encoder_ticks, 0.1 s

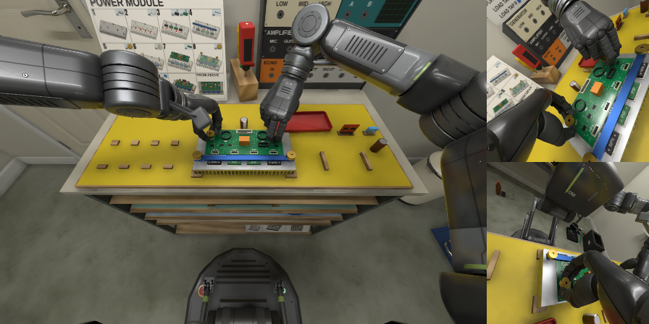R joints 108 27 -87 77 131 -100 -95, 484 -95 77, 0 1 -100, -86 51 0, 17, tips 14 31 125, 23 63 125, 6 62 125, -10 43 56, -22 42 51. L joints 142 40 -124 124 75 -45 62, 482 91 80, 3 -1 -100, -87 50 -3, 17, tips 14 -31 124, 24 -62 125, 7 -64 125, -10 -43 56, -22 -42 51. Torso joints 149. Base. Head 0 45. Camera 181 0 409, 54 0 -84, 0 -100 0
3271,2360,1053,2928,3534,915,972,17,14,31,125,23,63,125,6,62,125,-10,43,56,-22,42,51,3664,2504,635,3463,2900,1539,2755,17,14,-31,124,24,-62,125,7,-64,125,-10,-43,56,-22,-42,51,149,0,0,2048,2048,2560

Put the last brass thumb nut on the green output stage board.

3268,2360,1051,2926,3533,915,969,2,15,44,121,22,56,123,6,56,123,-10,43,56,-22,42,51,3659,2500,624,3464,2885,1548,2767,2,15,-40,122,23,-58,124,6,-58,124,-10,-43,56,-21,-42,51,150,0,0,2048,2048,2560
